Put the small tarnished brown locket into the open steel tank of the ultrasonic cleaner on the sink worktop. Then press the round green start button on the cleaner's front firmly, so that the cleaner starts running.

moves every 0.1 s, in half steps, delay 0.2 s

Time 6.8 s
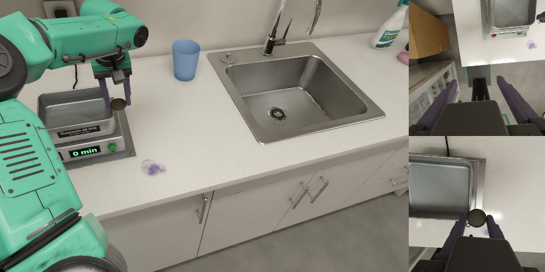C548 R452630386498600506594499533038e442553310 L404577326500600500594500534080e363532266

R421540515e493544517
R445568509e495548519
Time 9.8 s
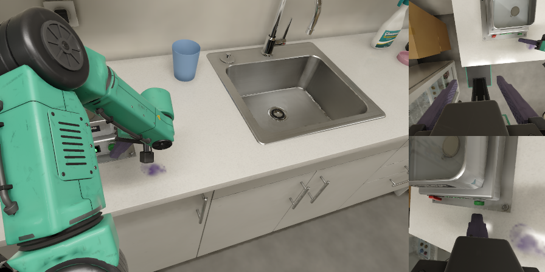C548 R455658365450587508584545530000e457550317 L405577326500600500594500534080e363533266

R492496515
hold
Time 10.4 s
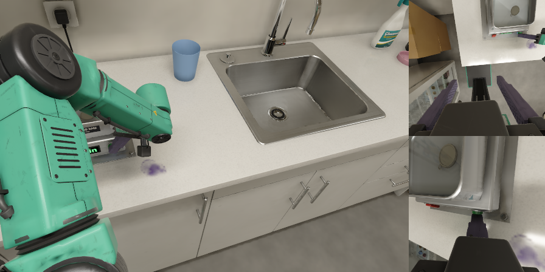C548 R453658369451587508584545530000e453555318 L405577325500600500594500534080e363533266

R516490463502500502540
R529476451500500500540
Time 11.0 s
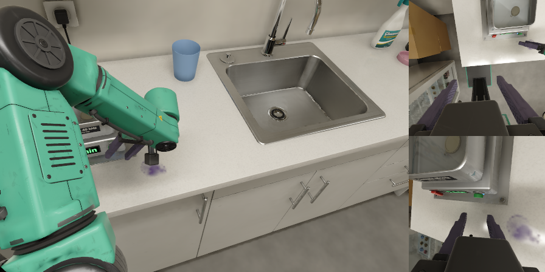C548 R460652360451587509584545530054e453549315 L404577326500600500594500534080e363533266

R525464478
R512480488
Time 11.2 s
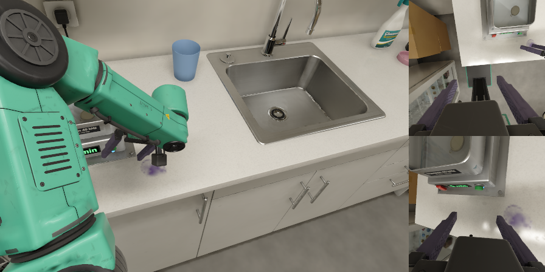C548 R465645356451587509584545530080e454544311 L405577325500600500594500534080e363533266

hold
hold
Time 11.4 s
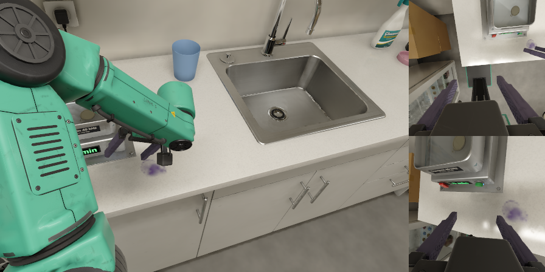C548 R466643354451587509584545530080e454543310 L405577326500600500594500534080e363533266

hold
hold
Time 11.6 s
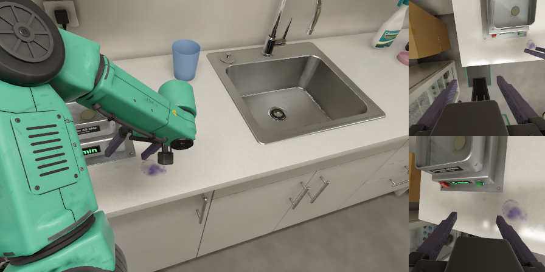C548 R466643354451587508584545530080e454542310 L405577326500600500594500534080e363533266

hold
hold
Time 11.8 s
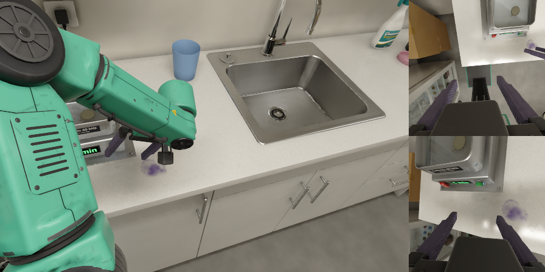C548 R466643354451587508584545530080e454542310 L405577326500600500594500534080e363533266

hold
hold
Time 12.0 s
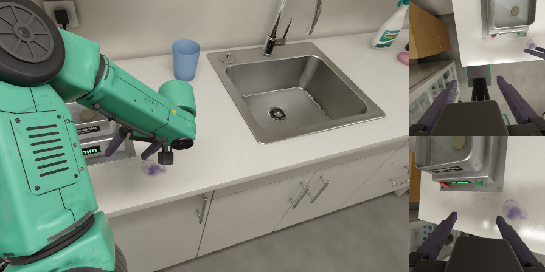C548 R467643354451587508584545530080e454542310 L405577326500600500594500534080e363533266

hold
hold
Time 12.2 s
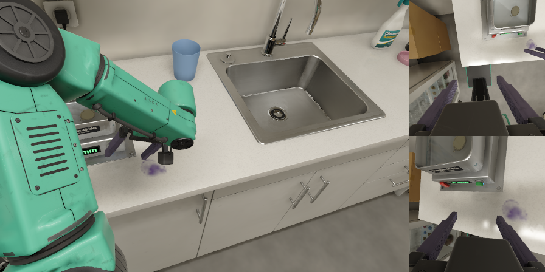C548 R466643354451587508584545530080e454543310 L405577326500600500594500534080e363533266

hold
hold
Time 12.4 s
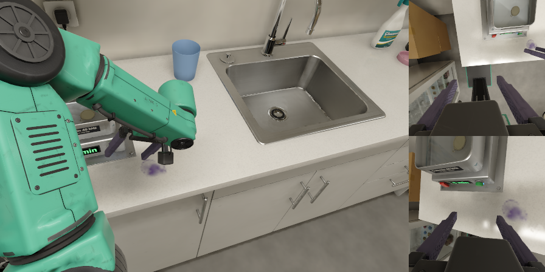C548 R466643354451587508584545530080e454543310 L405577326500600500594500534080e363533266

hold
hold
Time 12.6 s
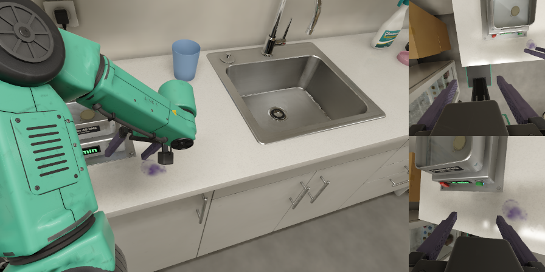C548 R466643354451587508584545530080e454543310 L405577326500600500594500534080e363533266

hold
hold
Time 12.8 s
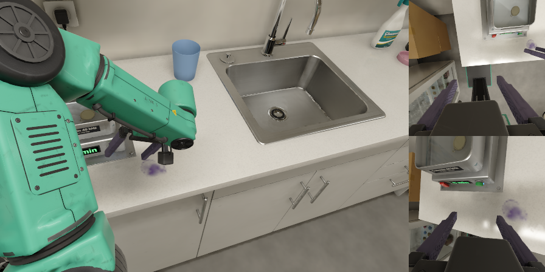C548 R466643354451587508584545530080e454543310 L405577326500600500594500534080e363533266

done
